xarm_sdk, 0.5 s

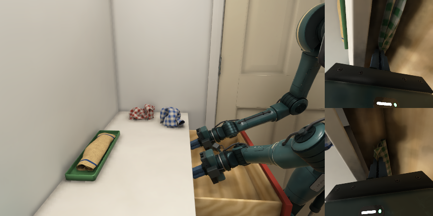R 520 -234 713, 88 2 -47, -47 -1 -88, 3. L 514 -18 717, 88 3 -47, -47 -1 -89, 4. Base. Camera 528 665 1208, 11 -94 -32, -99 -11 0
right.set_servo_cartesian([519.6, -234.2, 713.5, -118.0, -0.1, -88.7])
right.set_gripper_position(24)
left.set_servo_cartesian([513.7, -18.5, 716.5, -117.7, 0.3, -88.2])
left.set_gripper_position(29)
base.move(0.0, 0.0, 0.0)

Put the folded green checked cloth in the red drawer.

right.set_servo_cartesian([514.0, -234.7, 699.5, -121.4, -0.1, -88.7])
right.set_gripper_position(2)
left.set_servo_cartesian([507.2, -18.5, 703.3, -121.2, 0.3, -88.2])
left.set_gripper_position(8)
base.move(-0.1, 0.0, 0.0)
